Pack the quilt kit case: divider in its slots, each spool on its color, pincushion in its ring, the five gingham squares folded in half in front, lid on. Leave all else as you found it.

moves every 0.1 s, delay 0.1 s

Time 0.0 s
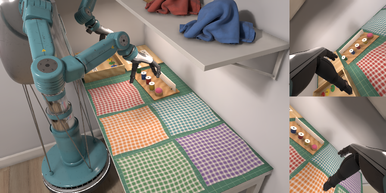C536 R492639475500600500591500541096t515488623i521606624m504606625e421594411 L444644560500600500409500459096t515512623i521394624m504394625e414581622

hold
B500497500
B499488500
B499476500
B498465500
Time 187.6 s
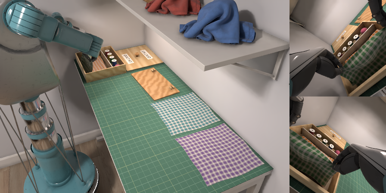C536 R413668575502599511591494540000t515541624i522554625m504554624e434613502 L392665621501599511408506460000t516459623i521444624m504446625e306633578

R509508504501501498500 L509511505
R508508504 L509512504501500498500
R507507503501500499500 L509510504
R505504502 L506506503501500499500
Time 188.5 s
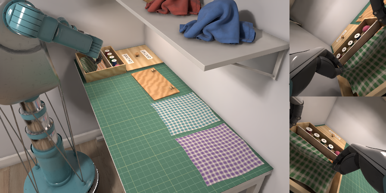C536 R418672577504599513591491539000t515541624i522554625m504554624e434613502 L398671624504599513409509461000t516459623i521444624m504446625e310633577

R495483497499500502500 L494486497499500502500
R494478497498500503500e507491503 L493480497499499502500
R494476497498500503500e507489504 L494479498499499503500
R497475499498499503500 L498477500498500503500
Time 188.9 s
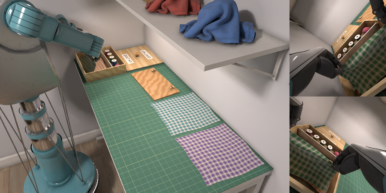C536 R416665576502599511592494540000t515541624i522554625m504554624e436610503 L395665623502599512409506460000t516459623i521445624m504446625e308632579

R502476501498499503500 L502477501498500503500
R508478505499500503500 L508479504498500503500
R514481507499500503500 L513482506499500503500
R519488509498500502500 L519488509499499503500
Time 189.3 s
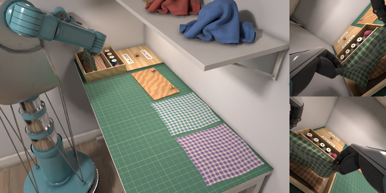C536 R417656577497599510591499540000t515541624i522554625m504554624e440606503 L397656624497600509408501460000t516459623i521445624m504446625e314629584

R522494511 L522494511499499502500
R523498511499500501500 L523499511499500502500
R524500511500500502500 L523500511
R523503511500500502500e507493499 L523503511500500501500
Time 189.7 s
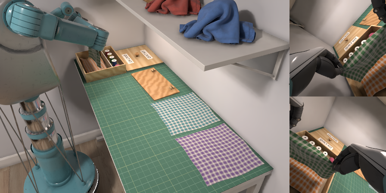C536 R426653581495600508591502540000t515541624i522554625m504554624e442604503 L406653628494599508409498459000t516459623i521445624m504446625e325626587

R520506510 L521505510499500501500
R515508508499499501500 L515508508499500502500
R510508505499499502500 L509508505
R504505502500500501500 L505505502
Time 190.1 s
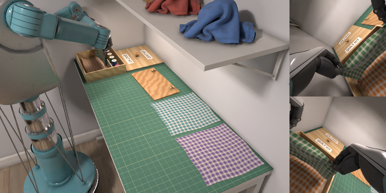C536 R434656585492599507591504541000t515541624i522554625m504554624e443602503 L413656631491599507409495459000t516459623i521445624m504446625e333623588

R501502500
hold
hold
hold
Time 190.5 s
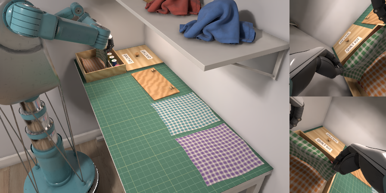C536 R435657585492599507591505541000t515541624i522554625m504554624e443603503 L414657631492599507409495459000t516459623i521445624m504446625e333623588

hold
hold
hold
hold
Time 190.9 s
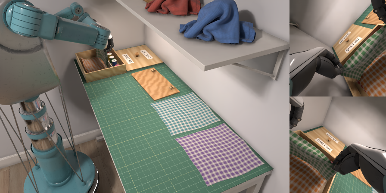C536 R435657585492599507591505541000t515541624i522554625m504554624e443603503 L414657631492599507409495459000t516459623i521445624m504446625e333623588

hold
hold
hold
hold
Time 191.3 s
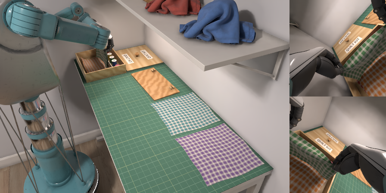C536 R435657585492599507591505541000t515541624i522554625m504554624e443603503 L414657631492599507409495459000t516459623i521445624m504446625e333623588

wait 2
R504500503 L504501502
R509500505500500501500 L508501505500500501500
R512501506 L511501506
R512501506500500501500 L512500506499500501500
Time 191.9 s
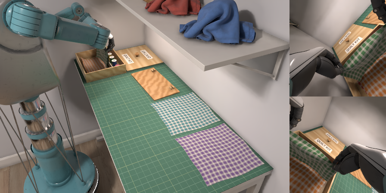C536 R437657586491599507591505541000t515541624i522554625m504554624e443602503 L416657633491599507409494459000t516459623i521445624m504446625e337621588

R511500507500500502500 L511500506
R511500506 L511500506500499501500
R511501506 L511501505
R509501505500499501500 L509501505500500501500
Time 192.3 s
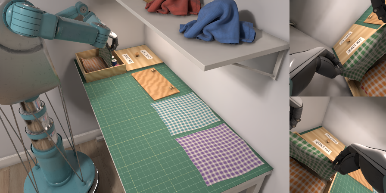C536 R442657588489599507591507541000t515541624i522554625m504554624e443601504 L421657635489599506409493459000t516459623i521445624m504446625e342617589

R505500503 L505500504
R502500501500500500500
hold
hold
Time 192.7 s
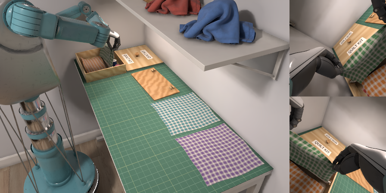C536 R444657589489599506591508541000t515541624i522554625m504554624e443601504 L423657636489599506409492459000t516459623i521445624m504446625e344616589

hold
R497502498 L495500497
R494504497 L490501494
R493506496 L487501493
R493506496499500500500 L486501493
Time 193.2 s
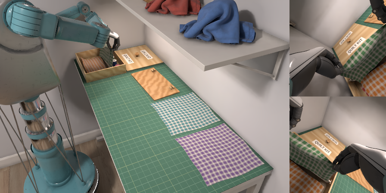C536 R442658589489599507591508541000t515541624i522554625m504554624e443602504 L420658634489599506409492459000t516459623i521445624m504446625e340619589

R493506496 L487501494
R492505497 L487501493
R492505497 L486502493
R491505496 L487502493
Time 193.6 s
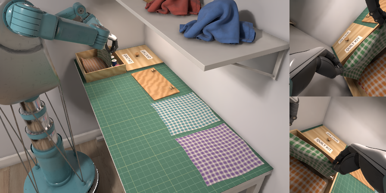C536 R439661587489599506591508541000t515541624i522554625m504554624e442603504 L415658632489599506409492459000t516459623i521445624m504446625e334622588

R491506495 L487502493
R492505495e500501499 L487503493
R492505496 L487503493
R492504496 L488504494
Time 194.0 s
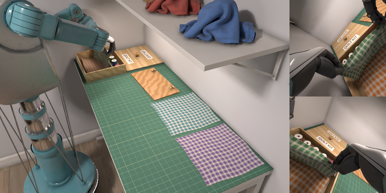C536 R436663586489599506591508541000t515541624i522554625m504554624e441605503 L409659629489599506409492459000t516459623i521445624m504446625e328625587

R493505497 L495506497
R497503498 L504507501
L511506505
R501501500 L513503507
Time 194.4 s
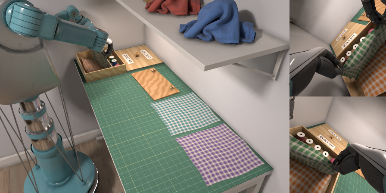C536 R433664585489599506591508541000t515541624i522554625m504554624e441606503 L408661628489599506409492459000t516459623i521445624m504446625e329625586

R501501500 L512501507
R501500500 L510501505
hold
hold
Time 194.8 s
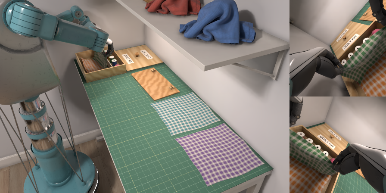C536 R434665585489599506591508541000t515541624i522554625m504554624e441606502 L413662631489599506409492459000t516459623i521445624m504446625e333623587

hold
L500500501
hold
hold
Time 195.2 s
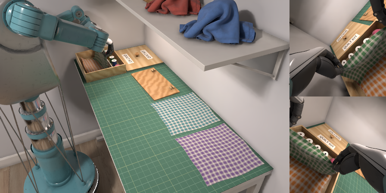C536 R434665585489599506591508541000t515541624i522554625m504554624e441606502 L413662631489599506409492459000t516459623i521445624m504446625e333623587

hold
hold
hold
hold
R500493500 L501493500
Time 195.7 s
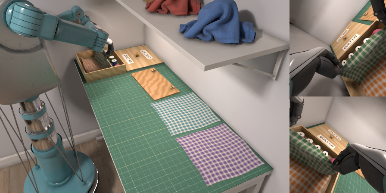C536 R434665585489599506591508541000t515541624i522554625m504554624e441606502 L413662631489599506409492459000t516459623i521445624m504446625e333623587

R501486501 L501486501
R501481501 L501481501
R501480501 L502479501
R501479501 L503478502
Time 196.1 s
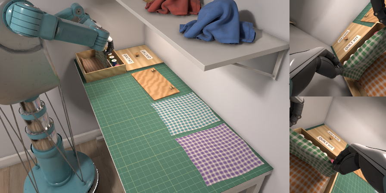C536 R434659585489599506591508541000t515541624i522554625m504554624e443603503 L413656631489599506409492459000t516459623i521445624m504446625e334622589

R503481501 L504479503
R507485504 L509484505
R512489506 L514489507
R515495508e503491503 L518495508
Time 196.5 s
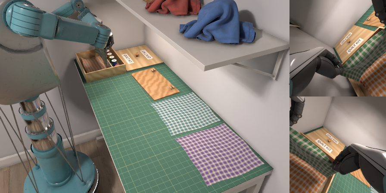C536 R436651586489599506591508541000t515541624i522554625m504554624e444600503 L416648633489599506409492459000t516459623i521445624m504446625e339618591

R517499508 L519499509
R517502508 L519502509
R515504508 L517504508
R509507505 L510507505
